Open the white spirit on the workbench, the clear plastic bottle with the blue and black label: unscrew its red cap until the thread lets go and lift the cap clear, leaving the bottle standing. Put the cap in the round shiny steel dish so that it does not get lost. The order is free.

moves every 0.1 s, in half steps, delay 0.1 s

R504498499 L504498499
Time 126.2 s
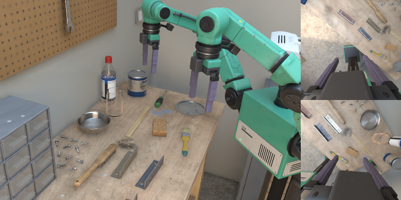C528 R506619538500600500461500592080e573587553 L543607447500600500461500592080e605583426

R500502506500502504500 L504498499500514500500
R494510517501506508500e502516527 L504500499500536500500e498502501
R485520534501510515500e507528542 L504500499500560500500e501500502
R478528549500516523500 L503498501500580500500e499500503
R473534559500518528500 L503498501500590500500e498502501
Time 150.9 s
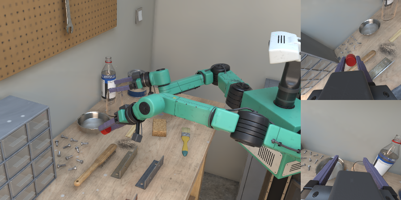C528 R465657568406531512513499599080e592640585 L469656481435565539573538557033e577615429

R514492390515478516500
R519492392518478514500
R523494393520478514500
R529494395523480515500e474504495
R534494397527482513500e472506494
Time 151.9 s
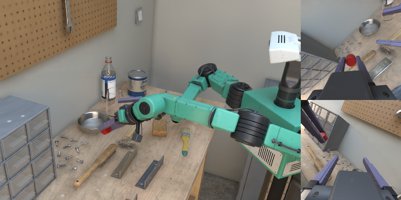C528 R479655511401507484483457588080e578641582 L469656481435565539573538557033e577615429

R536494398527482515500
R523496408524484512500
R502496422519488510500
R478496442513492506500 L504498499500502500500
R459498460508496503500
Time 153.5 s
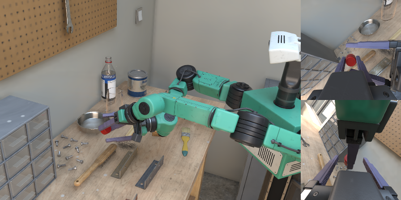C528 R468654479404500471478434572080e550637564 L469656481436566540573538557033e577615430

R506502493500500500460
R504502494500500500460
R503500497500500500460
hold
hold
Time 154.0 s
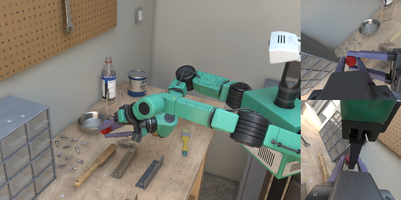C528 R468655479404500471478434572033e550638563 L469656481436566540573538557033e577615430

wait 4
L504498499500500500522
hold
hold
hold
R503498501 L507496497
R495506508 L518484491
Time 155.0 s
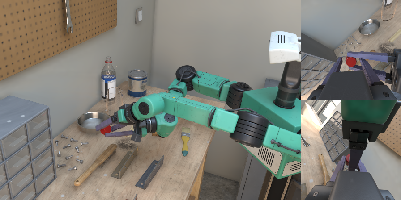C528 R469655479404500471478435572033e550638563 L469656481436566540573537557055e577616430

R484516519499500496500 L532470482
R481518541493504488500 L540462476
R483516562488510479500 L542460475
R485516574486512473500 L536468482
R484518577485512472500 L525478488500500500500e517478487
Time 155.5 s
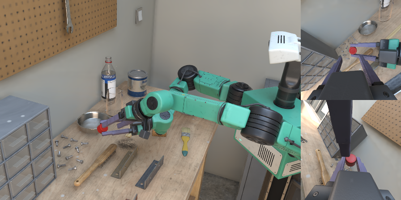C528 R464659487404507474475440576033e553638567 L476649476435565540573538557055e582606421

R482518577484512470500 L513490495
R482518577484514470500
R483518575487512471500
R485516574487512471500 L503498497
R485514574485514472500
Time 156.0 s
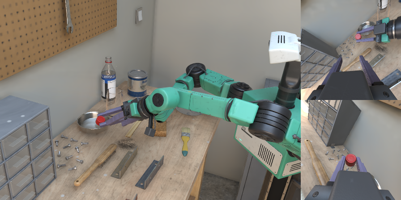C528 R459665509407531481470460587033e563638575 L478646475436565539573538557055e585603419

R486516576485514472500
R486518576485512472500
R486518576486512469500
R487516573486514469500
R488516571485514472500
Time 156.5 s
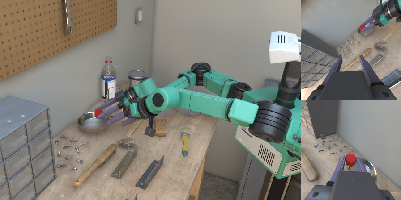C528 R454670530416553486472481594033e567638577 L479646475436565540573538557055e585603419

R488522564486512473500
R488530558488510475500
R487536539491508482500
R489544521495504491500
R490550508499502496500
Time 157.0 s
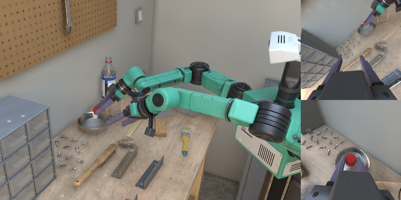C528 R450677546429569486479499598033e564636575 L478646475436565539573538557055e585603419

R489550500e480496486 Le498504501
R490546497
R492536497
R497528497
R499514498
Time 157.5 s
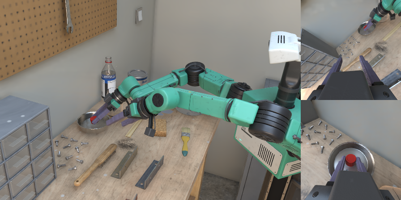C528 R446691547431571486480500598033e560636573 L478646475436565540573538557055e585603419

hold
R502498499
hold
hold
hold
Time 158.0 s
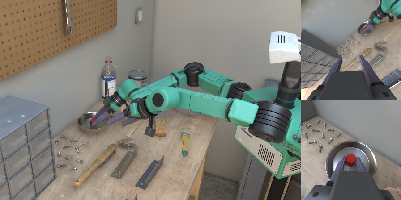C528 R445693547431571486480500598033e559636572 L478646475436565540573538557055e585603419

hold
R503496497
R505496496 L502498499
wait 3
R502498499500500500522
hold
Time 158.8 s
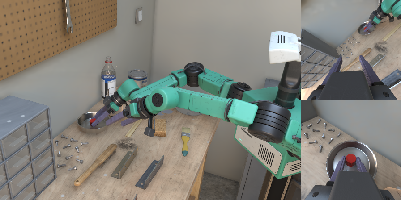C528 R446693546431571486480500598033e559636572 L478646475436566540573538557055e585603419

hold
R504496499
hold
hold
R508486499
R518468502
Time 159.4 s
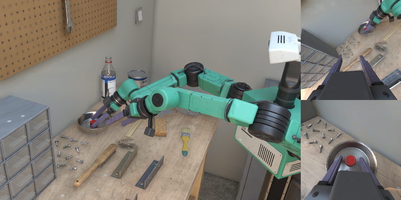C528 R445693546431571486480500598055e559636572 L478646475436565540573538557055e585603419

R532446505
R543424507
R548412508
R548410508
R543418507
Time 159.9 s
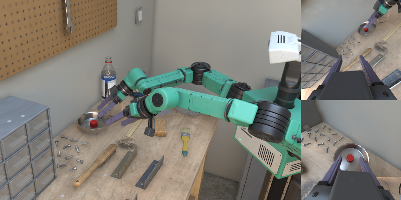C528 R454677548430570486480500598055e568637578 L478646475436565540573538557055e585603419

R536432505
R529448504
R520464503
R513480501
R506490500
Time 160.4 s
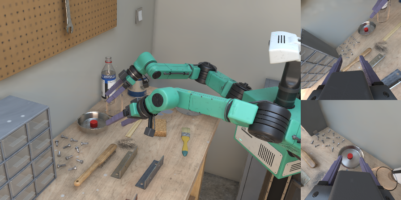C528 R462661550430570486480500598055e573638580 L478646475436566540573538557055e585603419

hold
hold
hold
hold
hold
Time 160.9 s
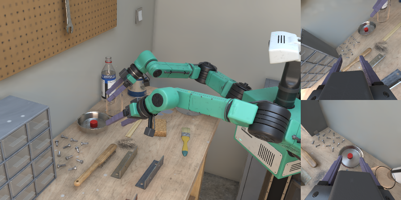C528 R463660550431571486480500598055e573638580 L478646475436566540573538557055e585603419

hold
hold
hold
hold
hold
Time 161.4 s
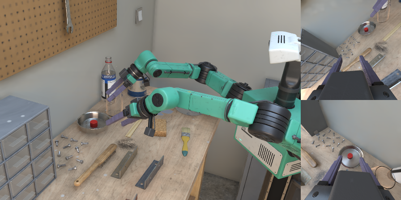C528 R463660550431571486480500598055e573638580 L478646475436565540573538557055e585603419

done
